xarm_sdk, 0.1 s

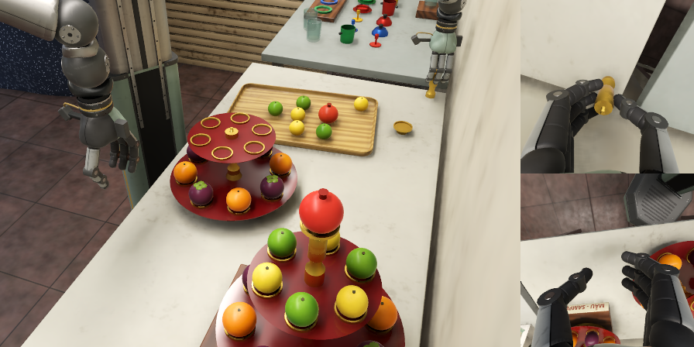R 419 -284 985, -1 0 -100, -54 84 0, 44, tips 0 -31 145, 23 29 146, 0 30 146, -23 29 146. L 402 767 869, 6 -6 -100, -74 66 -9, 21, tips 0 17 143, 23 -15 145, 0 -21 147, -23 -17 145. Base. Camera 1198 -473 1585, -63 45 -63, 58 82 0
right.set_servo_cartesian([418.9, -283.6, 984.7, 179.8, -0.3, -147.1])
right.set_gripper_position(295)
right.move_thumb(0.0, -31.4, 144.6)
right.move_index(23.0, 29.3, 146.5)
right.move_middle(0.0, 30.1, 146.4)
right.move_ring(-23.0, 29.3, 146.4)
left.set_servo_cartesian([402.4, 767.4, 869.4, -175.0, -0.2, -131.7])
left.set_gripper_position(139)
left.move_thumb(0.0, 16.9, 143.1)
left.move_index(23.0, -15.0, 145.1)
left.move_middle(0.0, -21.4, 146.9)
left.move_ring(-23.0, -16.7, 145.0)
base.move(0.0, 0.0, 0.0)

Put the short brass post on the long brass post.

right.set_servo_cartesian([418.9, -283.6, 984.7, 179.8, -0.2, -147.1])
right.set_gripper_position(296)
right.move_thumb(0.0, -31.4, 144.7)
right.move_index(23.0, 29.2, 146.4)
right.move_middle(0.0, 30.5, 146.4)
right.move_ring(-23.0, 29.3, 146.3)
left.set_servo_cartesian([402.9, 766.9, 877.0, -175.1, -0.2, -131.6])
left.set_gripper_position(39)
left.move_thumb(0.0, 12.2, 141.7)
left.move_index(23.0, -13.6, 145.2)
left.move_middle(0.0, -11.6, 144.2)
left.move_ring(-23.0, -15.4, 145.1)
base.move(0.0, 0.1, 0.0)
